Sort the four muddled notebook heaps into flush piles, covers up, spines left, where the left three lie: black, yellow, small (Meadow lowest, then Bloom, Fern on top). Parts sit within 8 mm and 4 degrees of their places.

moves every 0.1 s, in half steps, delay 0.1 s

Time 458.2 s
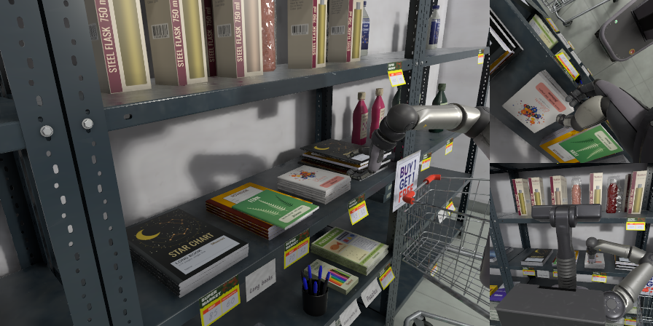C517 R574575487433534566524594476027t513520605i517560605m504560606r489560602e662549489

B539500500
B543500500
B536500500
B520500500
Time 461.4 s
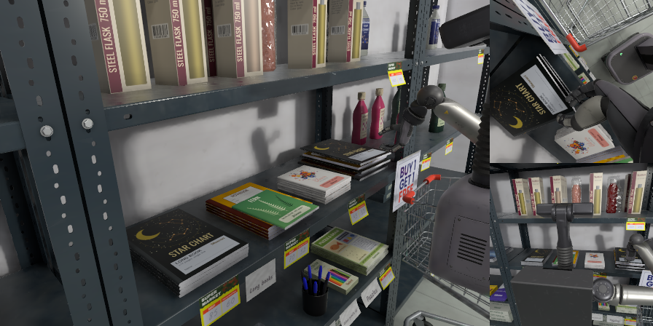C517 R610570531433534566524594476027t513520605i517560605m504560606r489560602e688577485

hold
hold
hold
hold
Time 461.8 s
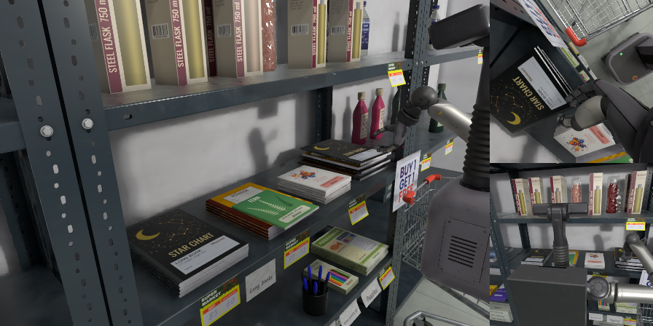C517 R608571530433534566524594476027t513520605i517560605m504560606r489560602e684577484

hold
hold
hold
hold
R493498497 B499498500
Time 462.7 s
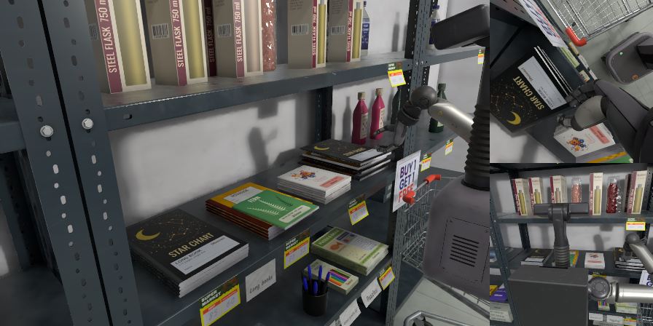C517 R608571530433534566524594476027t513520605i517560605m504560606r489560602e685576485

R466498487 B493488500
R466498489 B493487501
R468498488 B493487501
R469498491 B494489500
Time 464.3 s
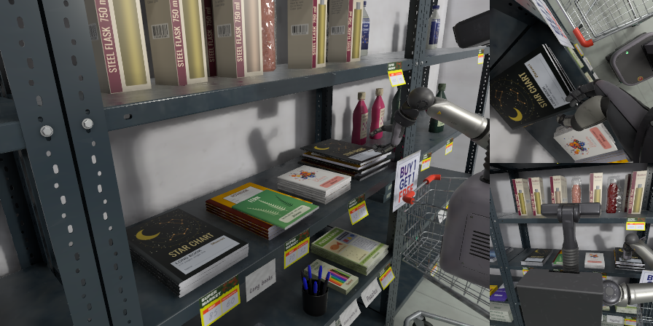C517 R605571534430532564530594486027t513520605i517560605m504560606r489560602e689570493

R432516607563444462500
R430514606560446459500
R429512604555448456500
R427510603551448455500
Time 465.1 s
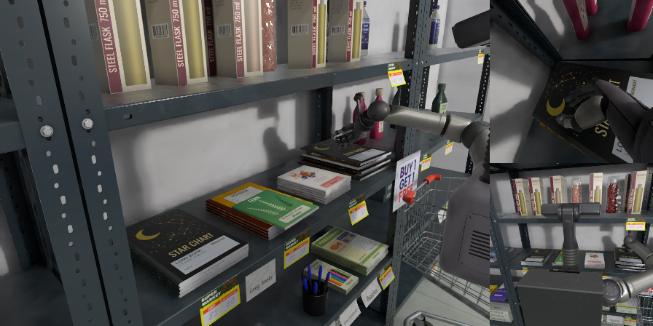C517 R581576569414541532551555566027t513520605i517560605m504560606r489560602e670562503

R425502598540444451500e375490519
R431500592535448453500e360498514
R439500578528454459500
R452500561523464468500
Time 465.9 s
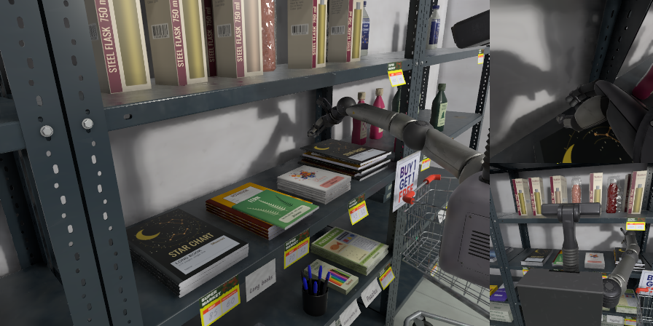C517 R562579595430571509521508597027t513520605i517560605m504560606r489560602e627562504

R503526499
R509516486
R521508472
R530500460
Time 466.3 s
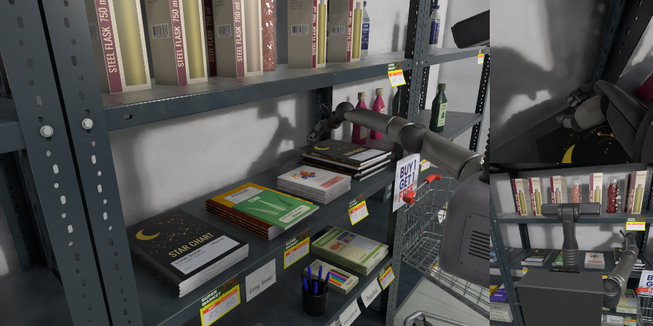C517 R562584595431572509520507598027t513520605i517560605m504560606r489560602e628564505

R537500454
R527500463
R513498477
R504480491r500499500
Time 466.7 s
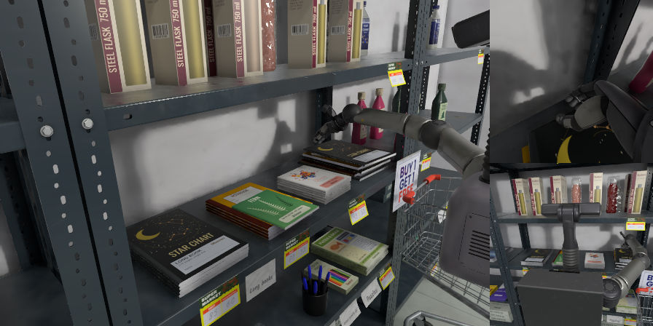C517 R567584589431572509520507598027t513520605i517560605m504560606r489560602e645562507

R500458496499500502500
R524450477491518514500
R556462448480540531500
R596478414465566549500
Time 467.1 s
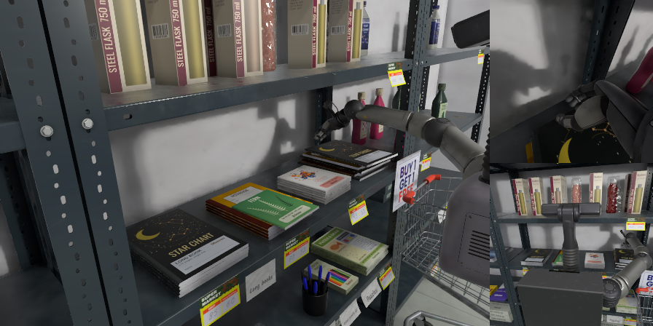C517 R568580587430571509522509597027t513520605i517560605m504560606r489559602e647560506

R621488389454584560500
R622494385448586559500
R610498394449580551500
R596500408452570544500
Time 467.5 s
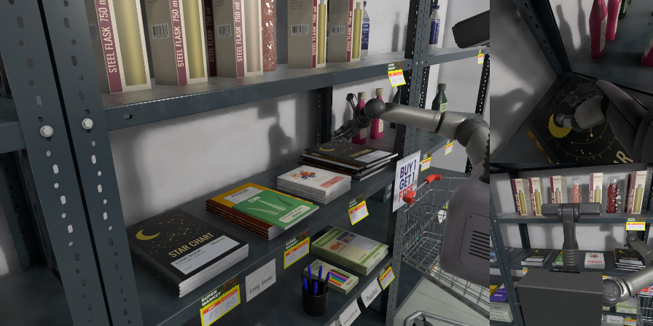C517 R583576574420554525549536579027t513520605i517560605m504560606r489559602e671561502

R589502416453566540500
R584500418454562538500
R583500420452562537500
R587502417445568539500
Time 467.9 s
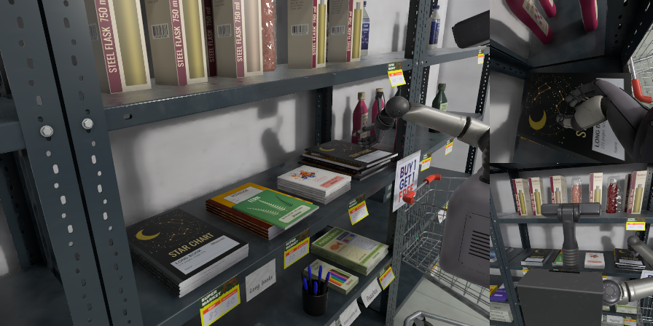C517 R602576557423540549560572535027t513520605i517560605m504560606r489559602e684567497

R591508412436576540500
R586514419435576536500
R573520431441568527500
R547532456458546516500
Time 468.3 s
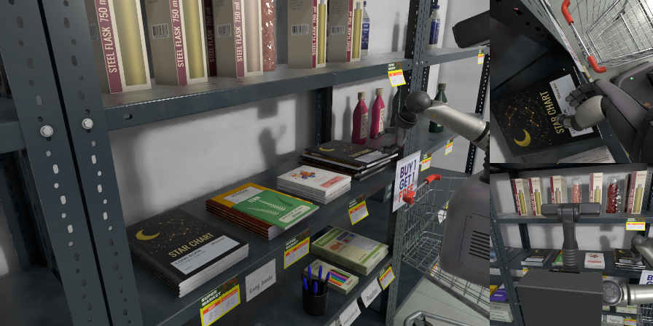C517 R618577543437543565544588484027t513520605i517560605m504560606r489559602e691573492

R521546478474524507500
R505554493487508500500
R498554499
R498538499
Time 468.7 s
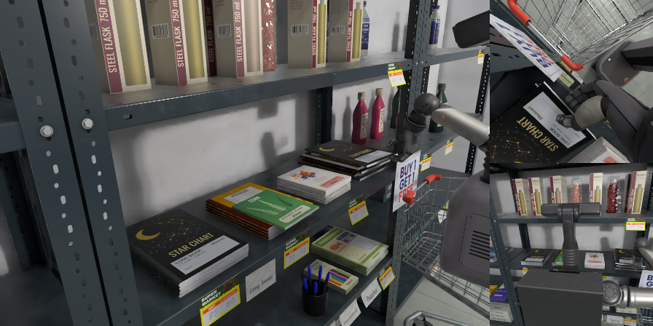C517 R624583538447551568532586460027t513520605i517560605m504560606r489559602e694577489

R498520499498500499500
hold
hold
hold
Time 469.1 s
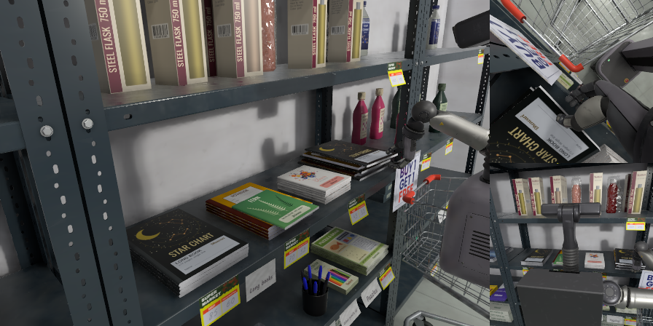C517 R624589538448553567532585458027t513520605i517560605m504560606r489559602e695579488

R490498509
R480498520
R472498530
R468500535
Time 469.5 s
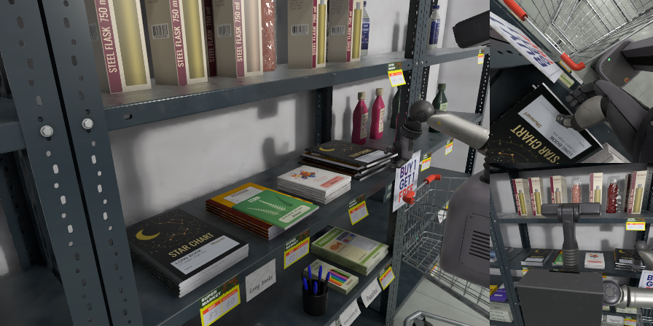C517 R623589539448553567532585458027t513520605i517560605m504560606r489559602e694578489

R471498532500502500500
R476498525504502501500
R488492510517502513500
R499488497533500525500
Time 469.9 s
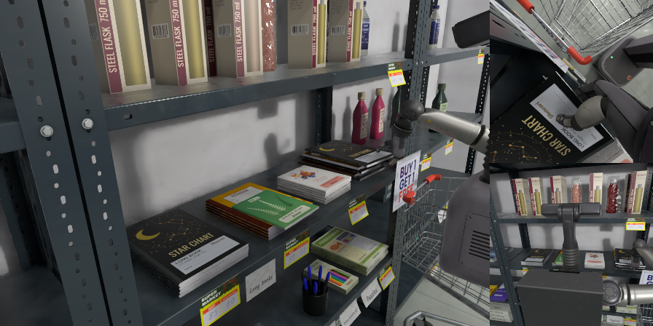C517 R618589546448552568532585458027t513520605i517560605m504560606r489559602e691573492

R509480488555500542500e564570438
R512474485570500554500e573588414
R510474485570500554500e564584409
R507474486558500545500t500504500i500497500m500495500
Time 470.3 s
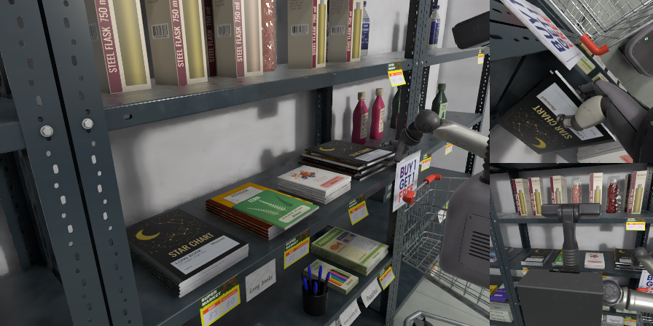C517 R619585545440515579509599488028t513520605i517560605m504560606r489560602e699583484

R502484488536498529500t500505500i500496500m500494499
Rt500505500i500496500m500499499
Rt500504500i500495500
Rt500504500i500499500
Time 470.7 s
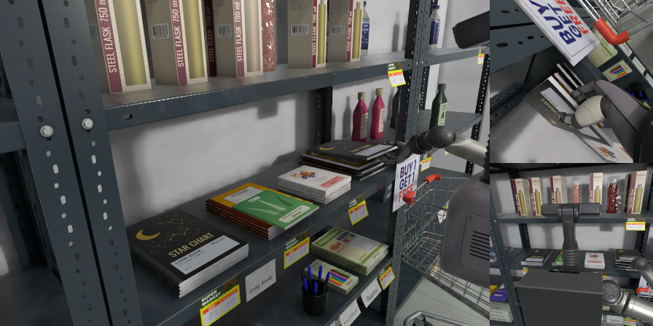C517 R619582543440488579493599510021t513524605i518557605m504558605r489560602e705592474

Rt500504500i500501500
Rt500504500i500501500
Rt500504500
Rt500504500
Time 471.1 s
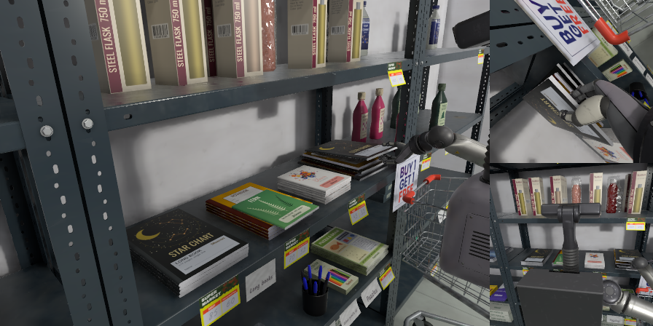C517 R619582543440488579492599510017t513529605i518559606m504559605r489560602e705592473

Rt500504500
Rt500504500
Rt500504500
Rt500504500
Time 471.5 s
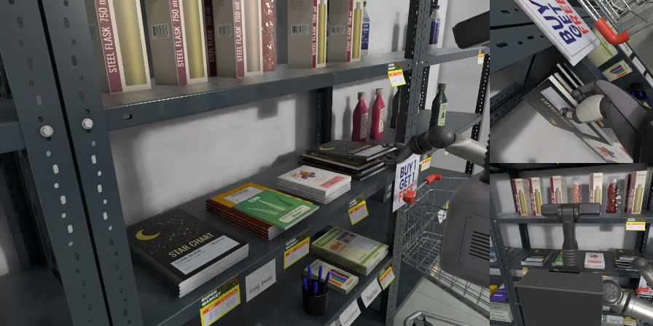C517 R619582543440488579492599509013t513533605i518559606m504559605r489560602e705592473

Rt500507497i500493499m500498500r500499500
Rt502518491i500486496m500494498r500497499
Rt504527483i499480493m500490497r500495499
Rt504528481i499479491m500491496r500495499
Rt504527482i499479492m500491497
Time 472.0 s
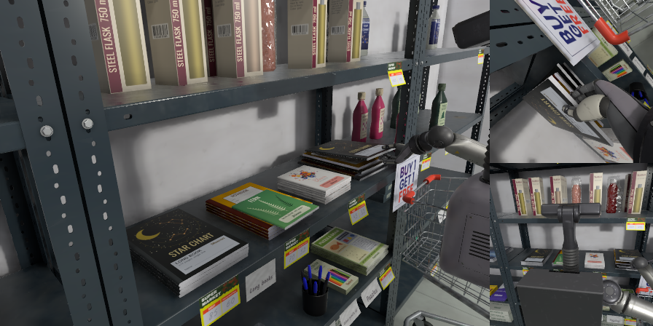C517 R619582543440488579493599509004t513540602i518556605m504557604r489557602e705592473

hold
Rr501496499
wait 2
R499494497502500501500
R501476498507500505500
R501454498512500509500
R501436496515500512500
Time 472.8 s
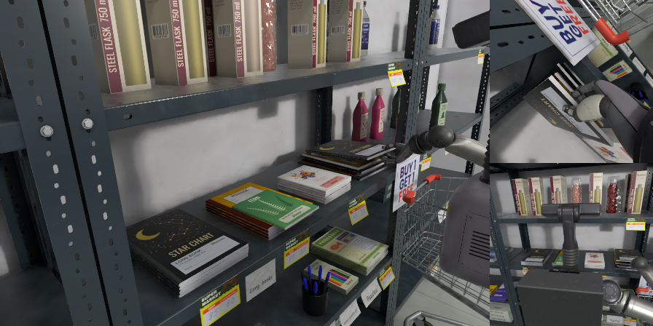C517 R619581543440487579492599510004t513540602i518555605m503556604r490557602e705592473

R500430496517500513500
R500448496
R499470497508500507500
hold
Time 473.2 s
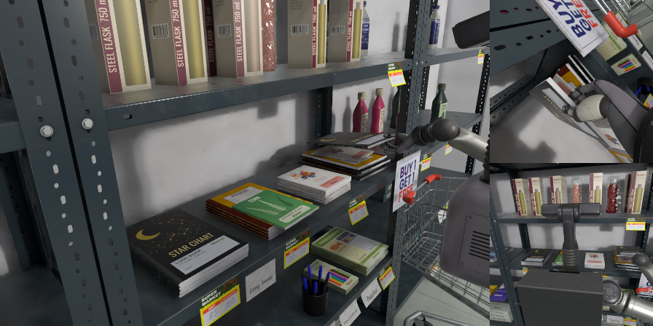C517 R620571543441478577487598518005t513539603i518555605m503556604r490556601e704592474

hold
hold
B500501500
B499508500
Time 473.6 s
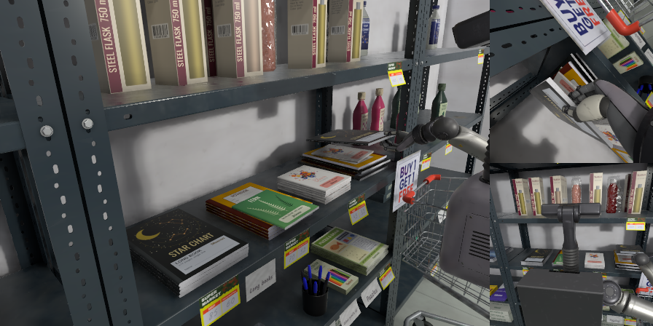C517 R620570543441476577486597519005t513539603i518555605m503557604r490556601e704592475

B497521500
B495536500
R493492491504500501500 B493549499
B492557499
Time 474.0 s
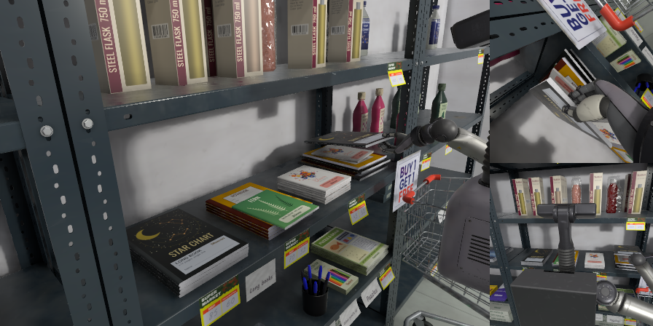C517 R615570537441477577486597518005t513539603i518555605m504557604r490556601e699592468

B491560499
B492558500
B493552500
B494542500
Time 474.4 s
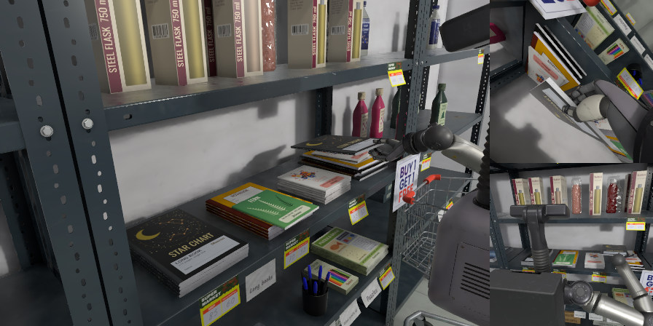C517 R600569516441476577486597519005t513539603i518555605m503557604r490556601e685592448

B496529500
B498513500
hold
hold
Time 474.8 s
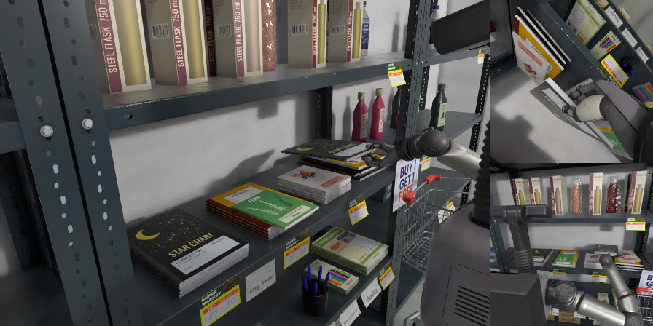C517 R592569505441476577486597519005t513539603i518555605m503557604r490556601e676592437

hold
hold
hold
hold
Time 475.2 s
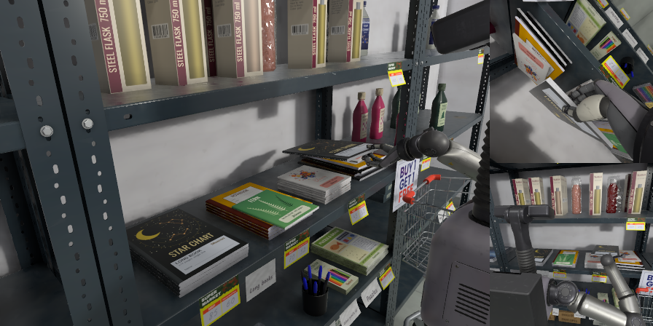C517 R593570507441476577486597519005t513539603i518555605m503557604r490556601e677592438

hold
R467498485
R434498471502498501500
R397498457
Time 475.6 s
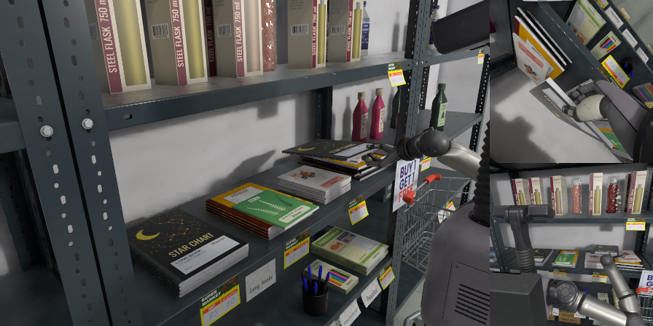C517 R592570506441476577486597519005t513539603i518555605m503557604r490556601e676592438

R374498449501496503500
R361498437501496503500
R354498428501494503500
R356498416
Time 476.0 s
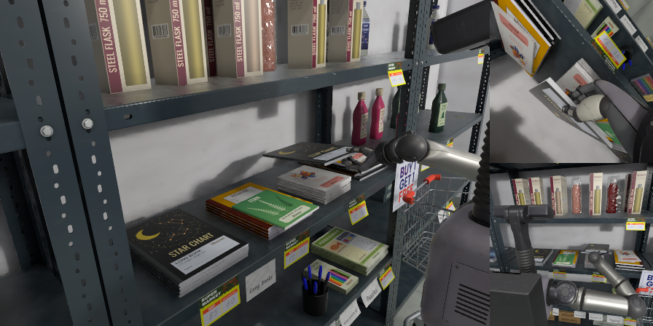C517 R575570500440476577485597519005t513538603i518555605m503557604r490556601e668580451

R360498405501496503500
R369500389501494503500e349394550
R373502378e333406536
R373506367502494501500e315416516
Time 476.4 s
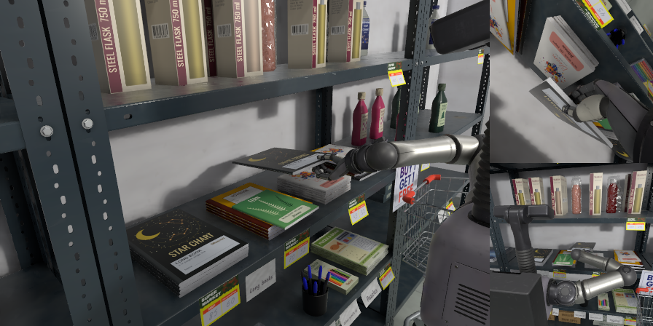C517 R548570483438476575485597519005t513539603i518555605m503557604r490556601e646560464

R369508359502494501500e300426493
R370510357501492503500e298442469
R375508359e309458452
R387506357501494503500
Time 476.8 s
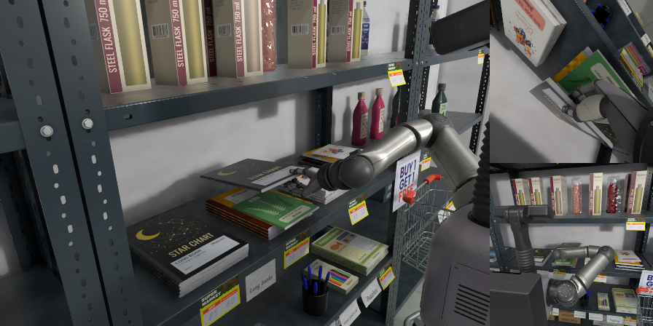C517 R525571461436476573485597518005t513539603i518555605m503557604r490556601e613546465

R398504351502494501500
R407502339502492501500
R418500331
R430502333501494503500t506528481r500496499
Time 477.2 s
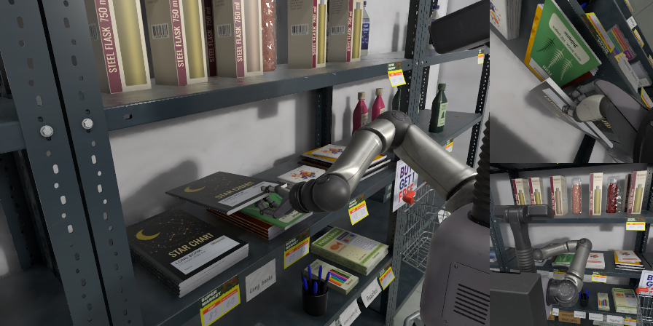C517 R508572440434476571484597518005t513539603i518555605m503557604r490556601e584542452

R445502345
R462502375501496503500
R474504409
R487516450500496500500
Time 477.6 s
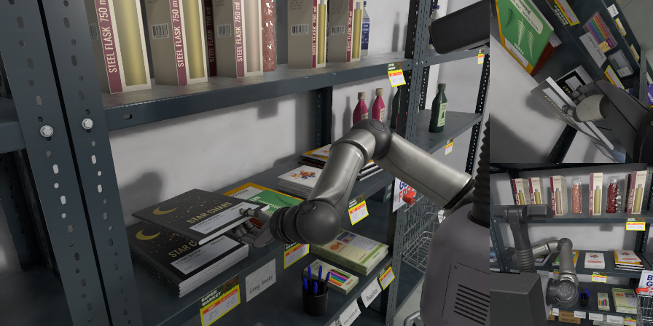C517 R495573410432476570484597517005t514538603i518555605m503556604r490555601e565543433

R495532479497498497500
R500550496494498493500
R499562502491500490500
R499562502491500490500
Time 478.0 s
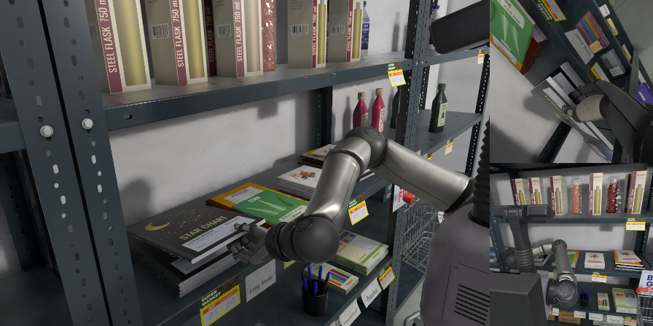C517 R493578403431480569486598515005t514538603i518555605m503556604r490555601e561545428

R500550500492500493500
R500530500495500496500t504528482
R500514500495500496500t503521488i499485495m500495499r500498499
Rt501507497i499495499m500498500r500499500
